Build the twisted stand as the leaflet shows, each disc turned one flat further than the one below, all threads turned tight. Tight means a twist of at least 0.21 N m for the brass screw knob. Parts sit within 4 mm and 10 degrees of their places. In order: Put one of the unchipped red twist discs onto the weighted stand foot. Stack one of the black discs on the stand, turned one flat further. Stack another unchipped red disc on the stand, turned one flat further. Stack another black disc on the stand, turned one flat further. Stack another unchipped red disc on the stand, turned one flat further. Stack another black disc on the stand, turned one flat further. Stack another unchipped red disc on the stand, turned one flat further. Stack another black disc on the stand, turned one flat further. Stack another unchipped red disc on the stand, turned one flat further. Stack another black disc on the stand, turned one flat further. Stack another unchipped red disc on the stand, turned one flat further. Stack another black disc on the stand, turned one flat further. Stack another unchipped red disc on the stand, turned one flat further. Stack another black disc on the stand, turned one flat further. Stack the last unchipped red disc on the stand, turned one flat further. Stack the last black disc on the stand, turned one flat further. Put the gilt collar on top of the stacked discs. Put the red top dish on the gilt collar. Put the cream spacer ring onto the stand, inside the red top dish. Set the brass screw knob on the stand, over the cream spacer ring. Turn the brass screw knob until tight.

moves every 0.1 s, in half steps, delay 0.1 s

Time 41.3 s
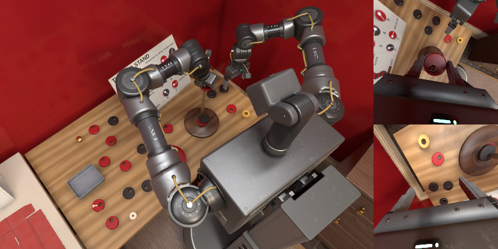C559 R560757466500600500418500443110e615665461 L523725437523591533582500443054e460655377

L500508498
L500512498
L500512498500500498500
L500508498
hold
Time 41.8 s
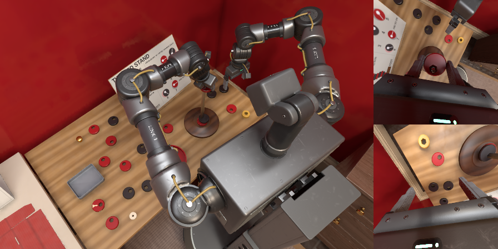C559 R560757466500600500418500443110e615665461 L523728437524591534582500443054e459657377

hold
L502510498500500500509
L502524498
L502540498502500498500
L502548498507500495500
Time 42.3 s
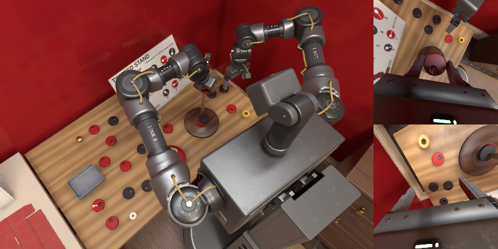C559 R560757466500600500418500443110e615665461 L523732437524591534582500443055e458661377

L500540498514500489500
L500528498522500484500
L500530498523500482500
L499540496525500481500
L499554496523500482500
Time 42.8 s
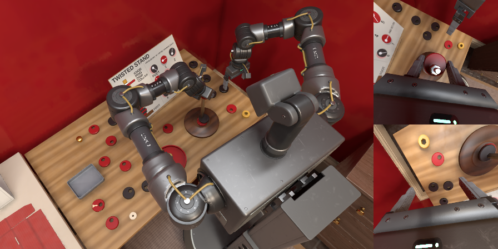C559 R560757466500600500418500443110e615665461 L523742437534580550582500443055e447676371

L499566496523500482500
L499578496520500486500
L499584496514500489500
L499596496
L499600496504500497500e508574478
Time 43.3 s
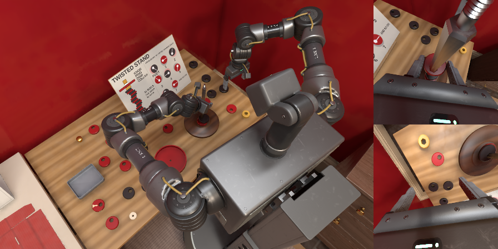C559 R560757466500600500418500443110e615665461 L523762437542567561582500443055e441701362

L499596496
L499588496
L499572496
L499558496
L499538496
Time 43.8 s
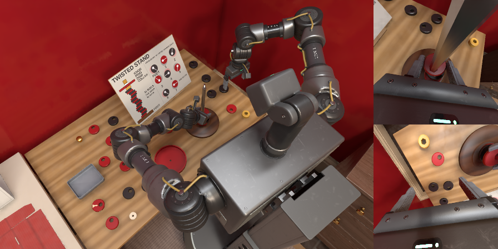C559 R560757466500600500418500443110e615665461 L523782437542566562582500443055e445714358

L499526496498500500521
hold
hold
hold
hold
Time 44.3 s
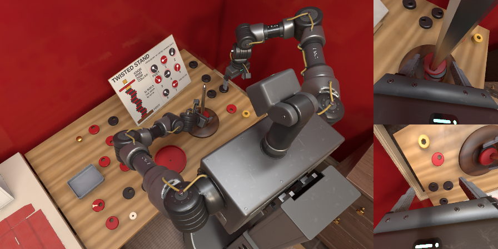C559 R560757466500600500418500443110e615665461 L523785437542567561582500443076e446716358

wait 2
L495492493
L489482482
L476472466500504500500
L463464450498508502500
L449466430496512503500
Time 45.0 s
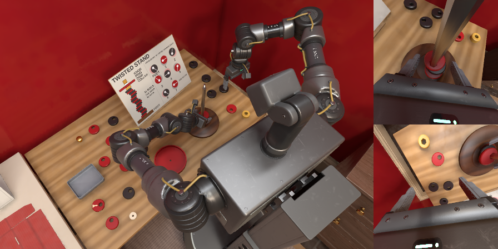C559 R560757466500600500418500443110e615665461 L519781432543567560581500442076e438712354

L438474413494518503500
L428484401493522505500
L425492397491526508500e431450431
L423500396492528510500e437448430
L423502396492530510500e443450427
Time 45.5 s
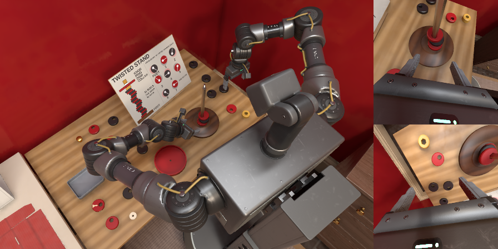C559 R560757466500600500418500443110e615665461 L502776409549572549570501429076e421701337

L423504394490532510500e451452429
L421502394488532512500e458450432
L419504394488530514500e464452433
L421508396491530516500e471458436
L421510396491530516500e475460435
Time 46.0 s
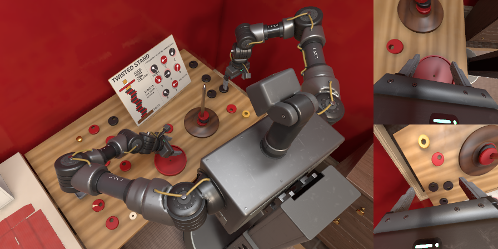C559 R560757466500600500418500443110e615665461 L483776382551581529549500413076e410689319

L419512394491528516500e479462437
L419514396493524515500
L420516398493522517500
L425520409494520515500
L440524425494516513500
